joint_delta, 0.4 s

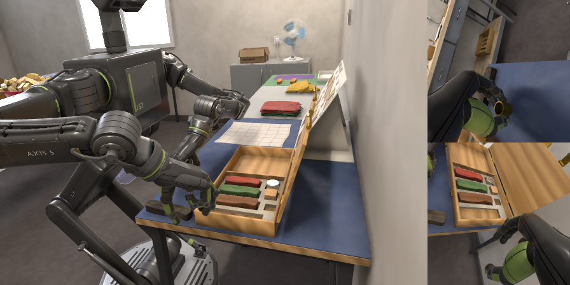R joints 89 90 -91 112 109 -56 -34, 394 -354 105, 0 1 -100, 64 77 1, 44, tips 15 17 124, 24 77 125, 6 76 125, -10 41 66, -22 39 59. L joints 59 10 -76 110 74 -69 -46, 283 -138 34, 24 -19 -95, 67 74 2, 16, tips 15 -31 124, 24 -63 125, 6 -61 125, -9 -41 58, -21 -40 52. Torso joints 335. Base. Camera 634 -781 446, -35 86 -37, 93 35 -9

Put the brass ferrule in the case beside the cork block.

R500500500500500500500501t500500500i500499500m500500500r500500500l500500499 L556476557413529481523485t502482493i498511496m499509496r499499499l500498499 B500500500
